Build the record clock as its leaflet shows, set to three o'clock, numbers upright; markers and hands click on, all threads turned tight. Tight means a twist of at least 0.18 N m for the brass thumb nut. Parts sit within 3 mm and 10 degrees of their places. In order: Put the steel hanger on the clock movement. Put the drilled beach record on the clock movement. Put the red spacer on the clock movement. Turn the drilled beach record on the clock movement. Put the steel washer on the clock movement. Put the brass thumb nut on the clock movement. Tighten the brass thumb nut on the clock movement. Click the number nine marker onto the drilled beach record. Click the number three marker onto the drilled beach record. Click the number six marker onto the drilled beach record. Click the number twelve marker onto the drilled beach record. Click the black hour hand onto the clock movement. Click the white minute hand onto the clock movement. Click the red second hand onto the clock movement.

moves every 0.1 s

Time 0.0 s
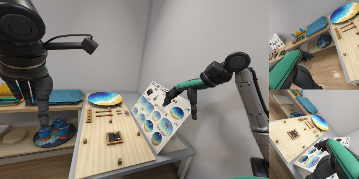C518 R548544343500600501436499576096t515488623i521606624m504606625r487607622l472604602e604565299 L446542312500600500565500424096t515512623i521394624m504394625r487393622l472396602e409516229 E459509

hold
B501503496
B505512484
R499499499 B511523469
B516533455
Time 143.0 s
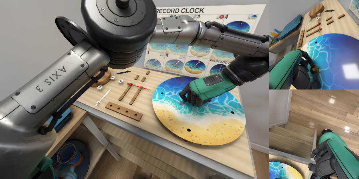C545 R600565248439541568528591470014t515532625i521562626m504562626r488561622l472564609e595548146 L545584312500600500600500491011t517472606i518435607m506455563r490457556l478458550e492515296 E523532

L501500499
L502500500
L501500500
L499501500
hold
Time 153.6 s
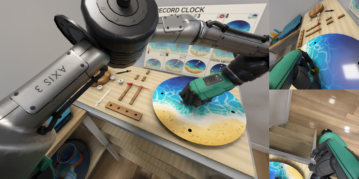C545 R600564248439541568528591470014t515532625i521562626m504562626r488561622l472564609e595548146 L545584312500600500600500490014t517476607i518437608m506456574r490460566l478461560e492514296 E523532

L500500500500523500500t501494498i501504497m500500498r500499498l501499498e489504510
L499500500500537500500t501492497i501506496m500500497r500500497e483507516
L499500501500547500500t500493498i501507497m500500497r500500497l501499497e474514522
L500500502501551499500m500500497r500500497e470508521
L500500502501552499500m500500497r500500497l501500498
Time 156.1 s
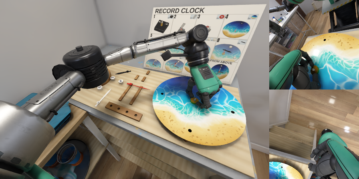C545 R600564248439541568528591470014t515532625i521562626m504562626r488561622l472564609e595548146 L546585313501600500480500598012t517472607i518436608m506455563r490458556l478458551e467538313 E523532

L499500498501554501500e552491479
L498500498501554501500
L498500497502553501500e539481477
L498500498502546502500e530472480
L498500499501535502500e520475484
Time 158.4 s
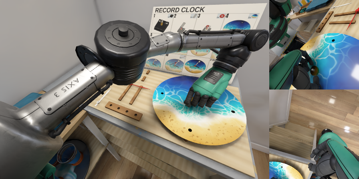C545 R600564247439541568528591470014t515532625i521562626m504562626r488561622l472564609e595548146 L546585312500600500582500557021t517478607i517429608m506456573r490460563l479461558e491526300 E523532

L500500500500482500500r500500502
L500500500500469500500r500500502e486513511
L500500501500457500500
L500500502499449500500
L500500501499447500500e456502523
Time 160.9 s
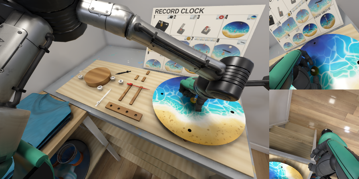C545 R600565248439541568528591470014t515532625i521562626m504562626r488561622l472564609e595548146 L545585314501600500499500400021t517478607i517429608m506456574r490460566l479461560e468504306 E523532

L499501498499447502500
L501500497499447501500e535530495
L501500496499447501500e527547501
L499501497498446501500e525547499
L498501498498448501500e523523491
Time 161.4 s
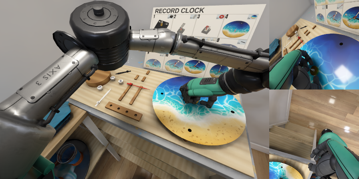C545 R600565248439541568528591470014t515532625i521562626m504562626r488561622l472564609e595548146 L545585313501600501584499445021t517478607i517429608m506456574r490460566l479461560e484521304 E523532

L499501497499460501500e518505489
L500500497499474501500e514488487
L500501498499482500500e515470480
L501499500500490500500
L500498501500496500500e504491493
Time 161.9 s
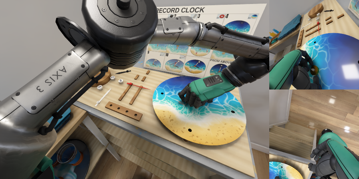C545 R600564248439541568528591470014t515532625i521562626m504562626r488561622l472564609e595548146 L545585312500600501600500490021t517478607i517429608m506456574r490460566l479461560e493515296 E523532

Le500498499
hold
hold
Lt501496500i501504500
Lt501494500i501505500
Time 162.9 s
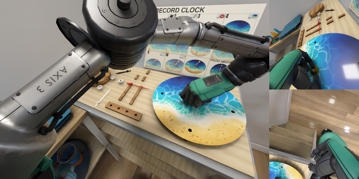C545 R600564248439541568528591470014t515532625i521562626m504562626r488561622l472564609e595548146 L545585312500600500600500492014t517475606i518436608m507456574r490460566l479461560e492515296 E523532

Lt500494498i501505497m500500497r500500497l501500497
Lt500493498i501507497
Lm500500497r500500497l501500497
Lt500493498i501509497m500500497r500500497l501500497
Lm500500497
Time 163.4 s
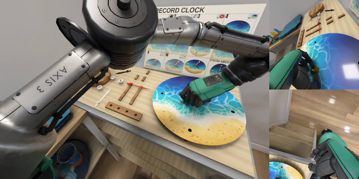C545 R600564248439541568528591470014t515532625i521562626m504562626r488561622l472564609e595548146 L545585312500600500600500492011t517472607i518436608m507456569r491460561l480461555e492515296 E523532

Lt501494497m500500497r500500497l500500498
Lm500500497l500500498
L499501500500503500500m500500497r499499497l500500498
L499501500500512500500e494503506
L499501501500524500500t500494497m500500497l500499499e488505511
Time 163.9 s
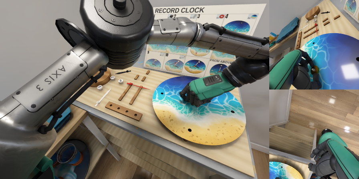C545 R600564248439541568528591470014t515532625i521562626m504562626r488561622l472564609e595548146 L545585312500600500598500479011t518472607i518436608m507456565r490459558l479461552e491515297 E523532

L499501501500538500500e481509517
L499501502500548500500t499494497m500499498r500499499l500499499e474514522
L500501502500552500500e469507521
L500501502501553500500
L500501502501554500500r500499499l500499499
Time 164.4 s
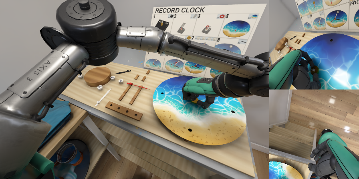C545 R600564248439541568528591470014t515532625i521562626m504562626r488561622l472564609e595548146 L545585313500600500552500415012t518472607i517436608m507455563r490459557l478459551e478517307 E523532

L500501502500553500500
L501500501500553500500
L501500501500553500500
L501501500500553499500e453502509
L501501499500553499500
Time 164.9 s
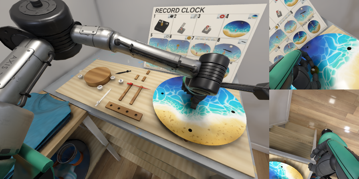C545 R600564248439541568528591470014t515532625i521562626m504562626r488561622l472564609e595548146 L545585313500600500447500415012t517472607i517436608m507455563r490458556l478458551e455515313 E523532

L501501498500552500500e460507504
L501501498500551500500
L501501498500546499500e477508501
L501501499500541499500
L501501499500539499500
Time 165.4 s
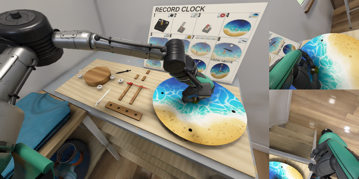C545 R600564247439541568528591470014t515532625i521562626m504562626r488561622l472564609e595548146 L546584313500600501401500487012t517472607i517436608m507455563r490458556l478458551e440519314 E523532

L501501499500539500500e500528504
L502501499500539500500e506541504
L501501498499543500500
L501501498499549500500
L501502498500552500500
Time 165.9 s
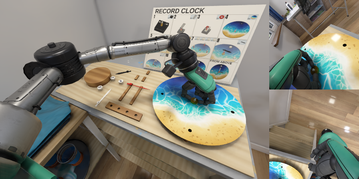C545 R600565248439541568528591470014t515532625i521562626m504562626r488561622l472564609e595548146 L546585313500600500423500564012t518472607i517436608m507455563r490458556l478458551e446536316 E523532

L501501497500553500500
L501501497500554501500e554503492
L500501498500554501500e556493488
L500501498500553501500
L499501499501553501500
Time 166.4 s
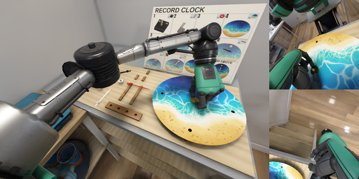C545 R600564248439541568528591470014t515532625i521562626m504562626r488561622l472564609e595548146 L546585312501600500512500599012t518472607i517436608m507455563r490458556l478458551e473537311 E523532

L498501499501553501500e546491477
L499501498501553501500e539478477
L499501499501545501500e529472480
L499501500501534502500e519478483
L498500500501521502500
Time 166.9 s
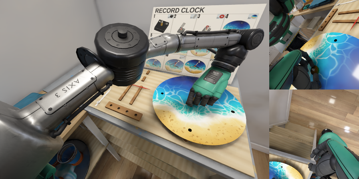C545 R600564248439541568528591470014t515532625i521562626m504562626r488561622l472564609e595548146 L546585312501600499580500560012t518472607i517436608m507455563r490458556l478458551e491528301 E523532

hold
L499501500
Lt498494497i502509495r500499500
Lt498495497i502508496
Lt499498499i501504498
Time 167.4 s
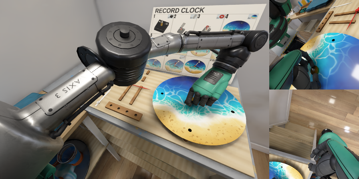C545 R600564248439541568528591470014t515532625i521562626m504562626r488561622l472564609e595548146 L546585312500600500582500557012t517472607i518436608m507455563r490457556l478458551e491527300 E523532

Lt501500500i499500500r500501500
L499500500501500500500t501501500i499499500
Lt501503500i500498500
Lt500503500i500498500
Lt500505501i500496500
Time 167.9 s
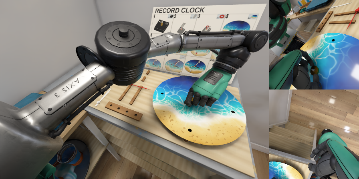C545 R600564248439541568528591470014t515532625i521562626m504562626r488561622l472564609e595548146 L546585312500600500582500557016t518475607i517433608m507455563r490458556l478458551e491527300 E523532

L500500500t499504500i499494500m500501505r500501504l500501503
Lt499502500i499496500m500501506
Lm500500506r500501507l501502506
Lm500500506l501501503
Lm500500505r500500504
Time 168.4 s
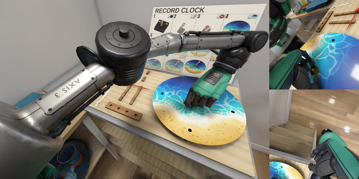C545 R600564248439541568528591470014t515532625i521562626m504562626r488561622l472564609e595548146 L546585312500600500582500557021t517478607i517429608m507456571r490460563l479461556e491527300 E523532

Lm500500504l500500502
L500499500500492500500r500500502
L500499500499481500500e493509506
L500500500499468500500l500500502
L500501501500455500500
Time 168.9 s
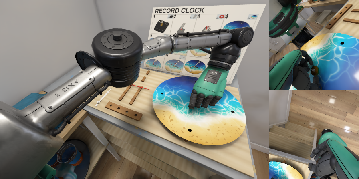C545 R600565248439541568528591470014t515532625i521562626m504562626r488561622l472564609e595548146 L546585312500600500556500583021t517478607i517429608m507456574r490460566l478461559e488530303 E523532

L501500501500449500500
L501499501499447500500
L500499501499447499500
L500500500499447499500e444496518
L499500500500447499500
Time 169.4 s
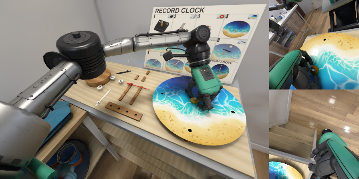C545 R600564248439541568528591470014t515532625i521562626m504562626r488561622l472564609e595548146 L546586312499600501461499592021t517478607i517429608m507456574r490460566l478461560e465531314 E523532

L499499501500447499500e448487508
L499499501499447499500
L499499501499447499500e462472498
L498499500500453498500
L499498499500460498500
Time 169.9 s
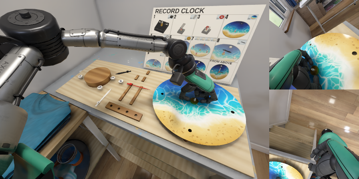C545 R600565248439541568528591470014t515532625i521562626m504562626r488561622l472564609e595548146 L546586313500600500403500523021t517478607i517429608m507456574r490460566l478461560e443519315 E523532

L499499499500464499500e502454486
L499500499500467500500
L499500499500469500500
L499499499500470500500e516470484
L499500499499467501500e508496498
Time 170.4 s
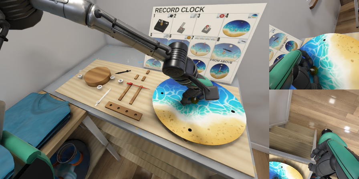C545 R600564248439541568528591470014t515532625i521562626m504562626r488561622l472564609e595548146 L546585313500600500405500469021t517478607i517429608m507456574r490460566l478461560e448496306 E523532

L499500500499459501500e509513507
L500499502500452500500
L500499501501449500500
L500499500501447500500e540504495
L499500500500446500500
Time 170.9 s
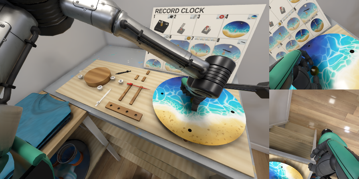C545 R600565248439541568528591470014t515532625i521562626m504562626r488561622l472564609e595548146 L545585314501600500473500404021t517478607i517429608m507456574r490460566l478461560e460500306 E523532

L499500500500447501500
L499500499499447501500
L500500497499447501500
L501501497499447501500e533536498
L501500496499447501500e525554505
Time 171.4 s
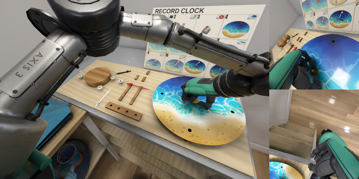C545 R600565248439541568528591470014t515532625i521562626m504562626r488561622l472564609e595548146 L546585313501600501566500425021t517478607i517429608m507456574r490460566l478461560e480510303 E523532

L499502497498446501500e522550501
L498502498498450501500e521524492
L499500498499463501500e516503489
L499500497499476501500e513486487
L500501498499484500500e514471481
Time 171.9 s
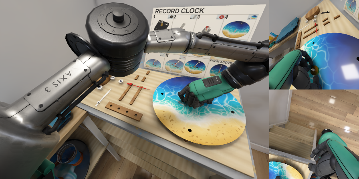C545 R600565248439541568528591470014t515532625i521562626m504562626r488561622l472564609e595548146 L545586312499600500599501486021t517478607i517429608m507456574r490460566l478461560e490520300 E523532

L501499501500491499500
Le503490494
hold
hold
hold
Lt500496500i500504500
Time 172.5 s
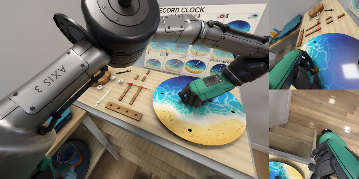C545 R600564248439541568528591470014t515532625i521562626m504562626r488561622l472564609e595548146 L545585312500600500600500491021t517478607i517429608m507456574r490460566l478461560e493514295 E523532

Lt501495500i501506500e499503502
hold
Li501506500
Lt500498500i501506500
Lt499502499i500501499
Lt499498498i500503497m500500499r500500499l501500499
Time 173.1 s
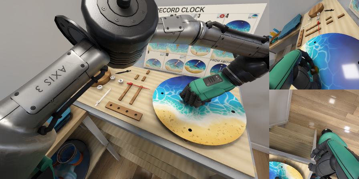C545 R600564247439541568528591470014t515532625i521562626m504562626r488561622l472564609e595548146 L545585312500600500600500491012t518473607i518436609m507456574r490460566l478461560e492514296 E523532

L500500500t500495497i501506496m500500497r500500497l501500497
Lt500494498i501507497
Lt501493498i502509497m500500497r500500497l501500497
Lm500500497r500500497l500500498
Lm500500497l500500498
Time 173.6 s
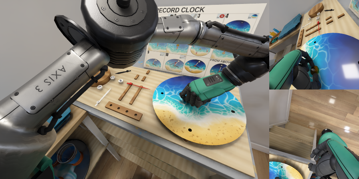C545 R600564248439541568528591470014t515532625i521562626m504562626r488561622l472564609e595548146 L545585312500600500600500491011t518472607i518436608m507456569r491460561l479461555e492514296 E523532

L500500500500503500500m500500497r499500497l500500498e499504503
L499500501500513500500e494504507
L499501501500526500500i501510495m500500497r500499497l500499498e490505511
L499501501500539501500e481510517
L499501501500548500500t499494497i501509495m500500497r500499498l500499498e474514522
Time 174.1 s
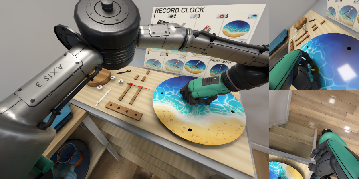C545 R600564248439541568527591470014t515532625i521562626m504562626r488561622l472564609e595548146 L545585313500600500585500448011t519472607i517436608m507456565r490459557l479460552e487517301 E523532

L500500502500552500500
L500500502501553500500
L500500501501553500500m500499499r500499499l500499499
L500500501500553500500e459498516
L500500501500552500500
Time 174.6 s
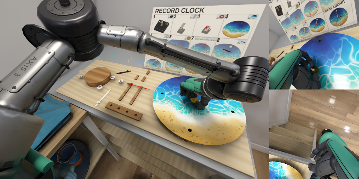C545 R600564248439541568527591470014t515532625i521562626m504562626r488561622l472564609e595548146 L545585313500600500502500400012t518472606i517436608m507455563r490458556l478458551e469516310 E523532

L500500500500552500500e455499511
L501500499500553500500
L501500499500553499500e457503505
L501500499500552499500
L501500498500550499500
